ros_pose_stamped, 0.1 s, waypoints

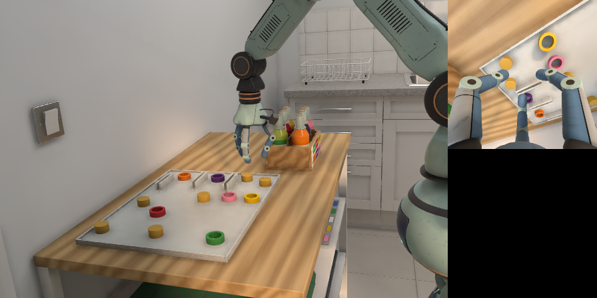R 479 -110 113, 3 0 -100, 87 49 3, 54, tips 0 -35 146, 30 17 147, -30 17 147. Base. Camera 127 1021 478, 34 -90 -28, -94 -34 -8
pose: {position: {x: 0.4795, y: -0.1100, z: 0.1133}, orientation: {x: 0.502, y: 0.864, z: 0.008, w: 0.012}}
gripper: {position: 0.0535}
thumb: {thumb_x: 0.0000, thumb_y: -0.0346, thumb_z: 0.1464}
index: {index_x: 0.0302, index_y: 0.0173, index_z: 0.1469}
middle: {middle_x: -0.0302, middle_y: 0.0175, middle_z: 0.1468}
base: {forward: 0.0000, left: 0.0000, turn_left: 0.000}

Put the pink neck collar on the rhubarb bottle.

pose: {position: {x: 0.4937, y: -0.0852, z: 0.1034}, orientation: {x: 0.498, y: 0.867, z: 0.007, w: 0.010}}
gripper: {position: 0.0538}
thumb: {thumb_x: 0.0000, thumb_y: -0.0347, thumb_z: 0.1464}
index: {index_x: 0.0303, index_y: 0.0175, index_z: 0.1469}
middle: {middle_x: -0.0306, middle_y: 0.0175, middle_z: 0.1467}
base: {forward: 0.0006, left: 0.0007, turn_left: 0.000}
